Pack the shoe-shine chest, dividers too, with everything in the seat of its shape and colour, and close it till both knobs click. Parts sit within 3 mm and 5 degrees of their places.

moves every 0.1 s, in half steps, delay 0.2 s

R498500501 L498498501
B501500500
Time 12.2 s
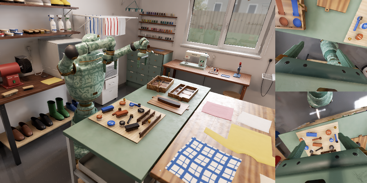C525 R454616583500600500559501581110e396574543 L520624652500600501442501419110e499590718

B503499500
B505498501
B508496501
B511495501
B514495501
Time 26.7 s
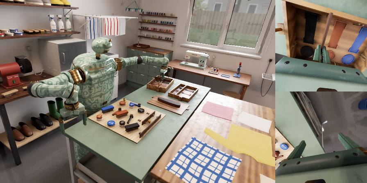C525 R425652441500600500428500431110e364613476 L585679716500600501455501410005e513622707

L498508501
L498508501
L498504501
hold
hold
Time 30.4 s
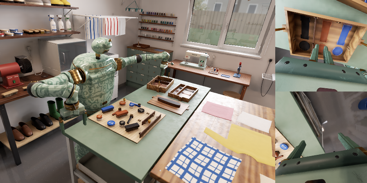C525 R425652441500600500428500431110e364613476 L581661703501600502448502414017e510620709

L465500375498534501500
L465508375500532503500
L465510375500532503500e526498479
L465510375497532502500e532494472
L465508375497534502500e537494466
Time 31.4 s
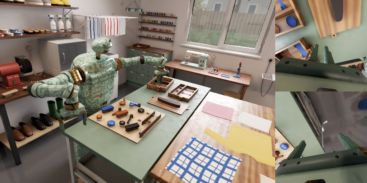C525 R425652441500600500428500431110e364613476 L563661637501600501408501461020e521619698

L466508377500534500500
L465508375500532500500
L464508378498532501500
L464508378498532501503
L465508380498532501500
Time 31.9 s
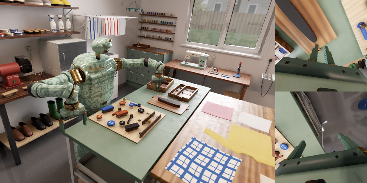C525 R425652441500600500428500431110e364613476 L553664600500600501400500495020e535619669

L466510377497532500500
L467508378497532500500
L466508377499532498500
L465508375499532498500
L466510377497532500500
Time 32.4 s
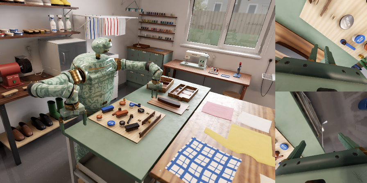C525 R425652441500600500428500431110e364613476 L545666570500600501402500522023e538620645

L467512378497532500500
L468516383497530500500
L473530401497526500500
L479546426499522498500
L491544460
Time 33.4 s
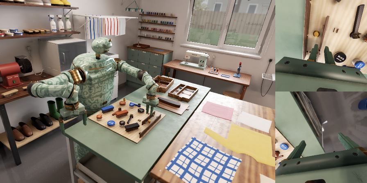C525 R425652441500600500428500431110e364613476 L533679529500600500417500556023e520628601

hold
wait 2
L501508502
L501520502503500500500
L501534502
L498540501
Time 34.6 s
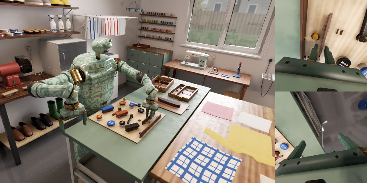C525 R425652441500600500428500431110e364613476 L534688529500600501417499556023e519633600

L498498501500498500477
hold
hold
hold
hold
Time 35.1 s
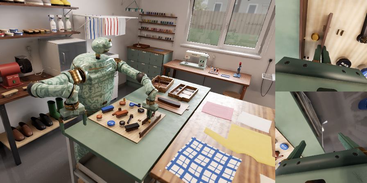C525 R425652441500600500428500431110e364613476 L534688529500600501417499555005e519633600

hold
L501484502
L501468502
L500444507
L500424514
L507412534500496500500
L514410557500490500500
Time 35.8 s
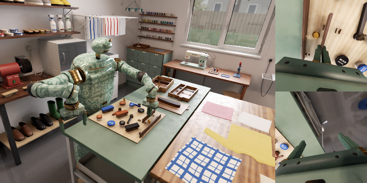C525 R425652441500600500428500431110e364613476 L534679530500600501417500555005e521628602

L520426586501476502500
L525446610501462502500
L530466624501458502500
L530482628502460503500
L529492627502460503500
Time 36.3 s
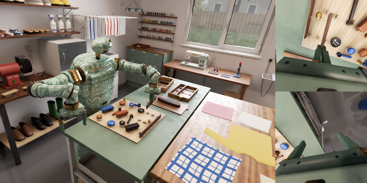C525 R425652441500600500428500431110e364613476 L538661547501600499408501540005e532618619

L529496629502460503500
L530498631502462503500
L530498628501462502500
L530496628503462500500
L529496629503462500500
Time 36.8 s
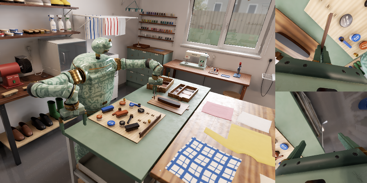C525 R425652441500600500428500431110e364613476 L548658585500600499400500501005e537614660

L530498631501460502500
L530498628501460502500
L532498630501462502500
L530498628501462502500
L530498631503460500500
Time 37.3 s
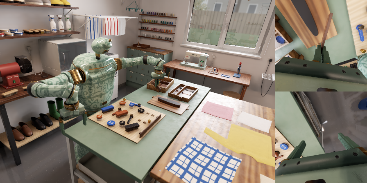C525 R425652441500600500428500431110e364613476 L556658620500600499406500465005e527615689

L529498627502462499500
L530496628502462499500
L532496630502462499500
L532498630501462502500
L530502628501462502500
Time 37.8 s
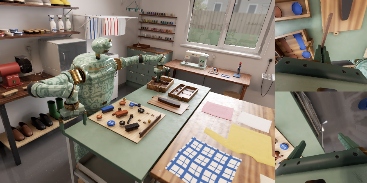C525 R425652441500600500428500431110e364613476 L564657654500600500424500435005e513618707

L531514625502458499500
L528532618502458499500
L522554590502472499500
L516568560502486499500
L507556530
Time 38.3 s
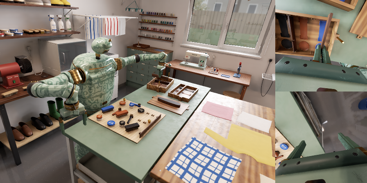C525 R425652441500600500428500431110e364613476 L572662687499600499453499412005e505620713

L503536510
L500518503
hold
hold
hold
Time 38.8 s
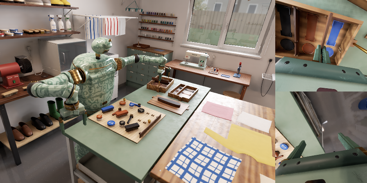C525 R425652441500600500428500431110e364613476 L573673693499600500456500410005e504621714

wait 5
L503508500499500496500
L504514499498500494500
L502514499
L500510500
L497506502
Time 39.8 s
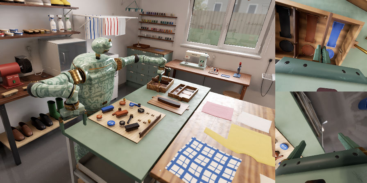C525 R425652441500600500428500431110e364613476 L574675692502600499456500410005e503621714

L495502503
L494504502
L497508500
L500514500502498503500
L500512500505498507500
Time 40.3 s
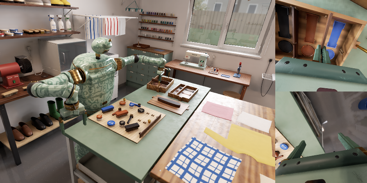C525 R425652441500600500428500431110e364613476 L574677693502600499455500411005e503621715

L500510500
L500508500
L498506501
L498504501
L500506500
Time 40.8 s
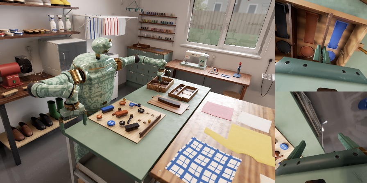C525 R425652441500600500428500431110e364613476 L574680693499600501456501410005e505621714

L500508500
hold
hold
L498500501
hold
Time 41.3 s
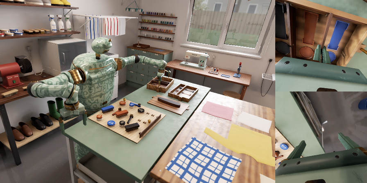C525 R425652441500600500428500431110e364613476 L574681693499600501456501410005e505621714

hold
L500506500
L498516501
L498522501
L498524501
L498520501
L500514500
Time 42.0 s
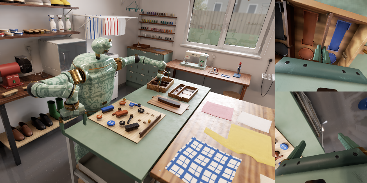C525 R425652441500600500428500431110e364613476 L574685693499600501456501410005e505622713

hold
hold
L498500501
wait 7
L498500501498500501512
hold
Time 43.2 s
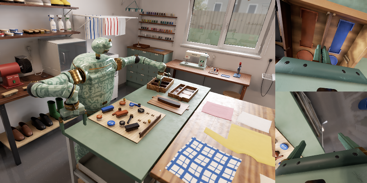C525 R425652441500600500428500431110e364613476 L574688693499600501456501410005e505622713

L498500501500500500500
hold
hold
hold
L500490500
L500476500
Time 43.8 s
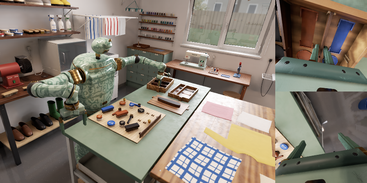C525 R425652441500600500428500431110e364613476 L573688693499600501456500410017e505622713

L500458500
L498440501
L498426501
L498418501
L500422500
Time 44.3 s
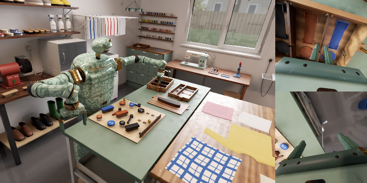C525 R425652441500600500428500431110e364613476 L573677693499600501456500410017e504621714

L500434500
L500452500
L500470500
hold
L498496501
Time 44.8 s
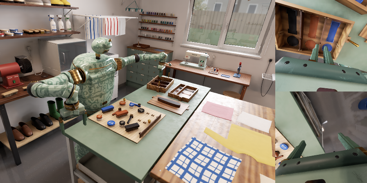C525 R425652441500600500428500431110e364613476 L573660693499600501456500410017e506620713

hold
hold
B500500499
L500500500 B499497493
B497493482
B494489468
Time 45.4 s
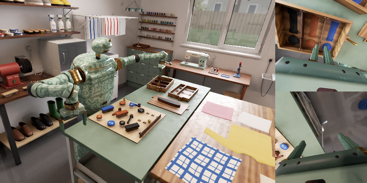C525 R425652441500600500428500431110e364613476 L573659693499600501456500410017e506620713

B491484455
B489480446
B487477437
B486476431
B485474427
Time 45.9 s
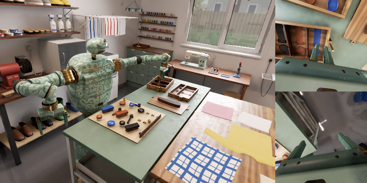C525 R395652437500600500419500441110e339613480 L576659666499600501444500417017e512620695

B485473425
B485474427
B486476430
B488478437
B490481447
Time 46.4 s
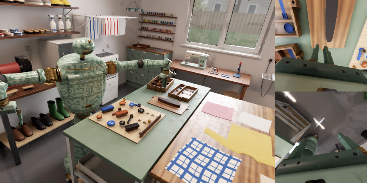C525 R328652442500600500405500468110e284613503 L569659608499600501422500437017e516620651

B491484458
B494489470
B497494483
hold
hold
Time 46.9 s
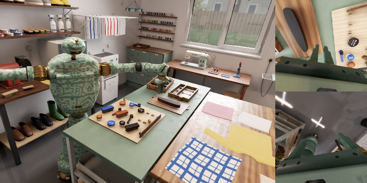C525 R292652454501600500401501484110e262613518 L557659578500600501413500451017e513619632

hold
hold
L495500489500504500500
L493506476500512500500
L486512453500522500500
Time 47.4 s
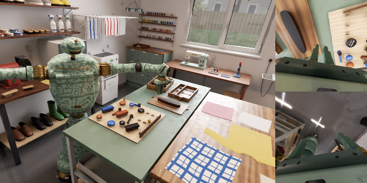C525 R292652454500600500401500484110e262613518 L557659577500600501413500451017e513620632

L479516429500530500503
L474520408500540500500
L470524396500546500500
L467526388497550500500
L466526387497550500500
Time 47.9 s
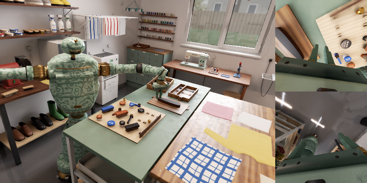C525 R292652454500600500401500484110e262613518 L552663559499600502403500477020e516620618

L467524388499550498500
L466524387499550498503
L467526388497550500500
L468526390497550500500
L473524404497542500500e476506409
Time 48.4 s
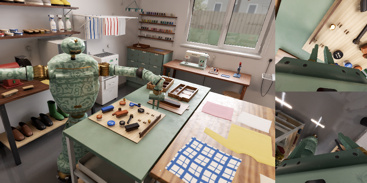C525 R292652454500600500401500484110e262613518 L543671528500600501403499524023e516624592

L478522422499532498500e473506428
L487520451498522497500
L493520476497512500500
L500510493497506500500
L502502499499502498500
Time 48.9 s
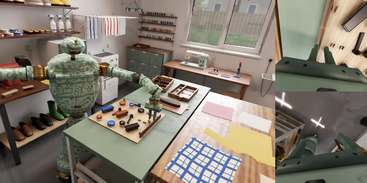C525 R292652454500600500401500484110e262613518 L537678508500600501416499554023e510626575

hold
hold
hold
L501508502
L501520502502498499500
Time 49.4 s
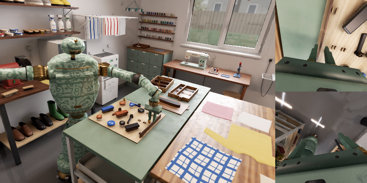C525 R292652454500600500401500484110e262613518 L537679507500600500416500555023e510627575

L500534500
L500540500
L500532500
L500518500
L498510501
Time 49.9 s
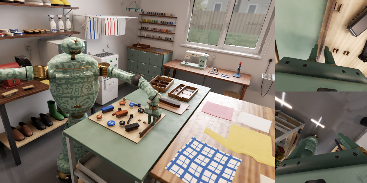C525 R292652454500600500401500484110e262613518 L537687507500600501416500554023e510630574

hold
hold
L501498502500500500477
hold
hold
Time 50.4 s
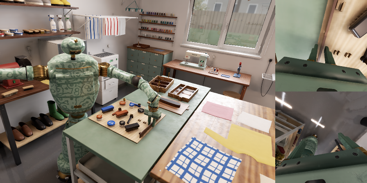C525 R292652454500600500401500484110e262613518 L537689507501600501416500554008e509631574

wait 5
L497498500
hold
hold
L500498500
hold
L500496500
L501486502
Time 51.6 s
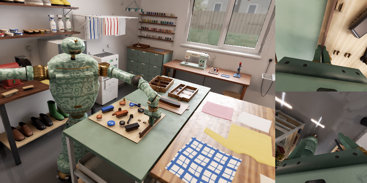C525 R292652454500600500401500484110e262613518 L537688507501600501416500554005e509631574

L501472504
L504450512
L509432526500502500500
L518426556500512500500
L529432585501522502500
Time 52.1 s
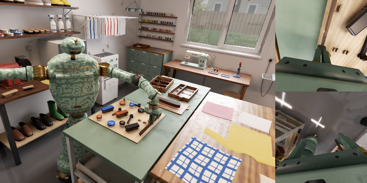C525 R292652454500600500401500484110e262613518 L537682508501600501416500554005e510628575

L537446604501526502500
L542456613501528502500
L541464616501528502500
L540464614500526500500
L536468605500522500500
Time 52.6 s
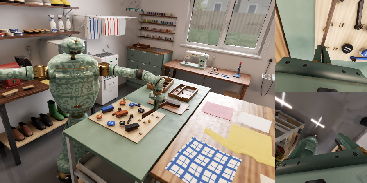C525 R292652454500600500401500484110e262613518 L546665533501600500430500571005e517622601

L530474587501520502500
L520482559501514502500
L514488537500508500500
L507494517
hold
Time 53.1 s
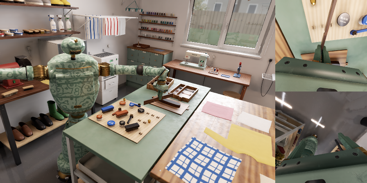C525 R292652454500600500401500484110e262613518 L554658554500600500443500582005e517620614

hold
hold
L498498501 B499502503
B498507513
B496514527
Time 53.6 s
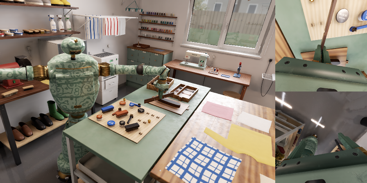C525 R292652454500600500401500484110e262613518 L555658556500600500444500583005e517620616

B494520541
B492526553
B490531562
B488535569
B488536573
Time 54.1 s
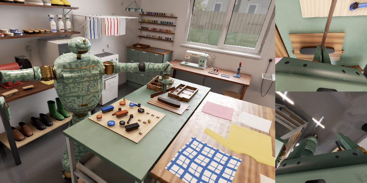C525 R328652450500600500405500467110e288613509 L569657595500600500431500572005e522620648

B488535572
B489534567
B490531561
B491526552
B494520540
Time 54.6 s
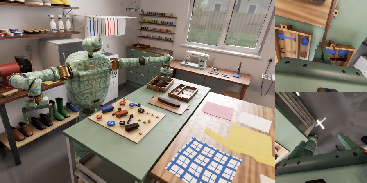C525 R383652457500600500417500444110e329613503 L579658660500600500414500551005e519620698

B496513526
B498506512
hold
hold
hold
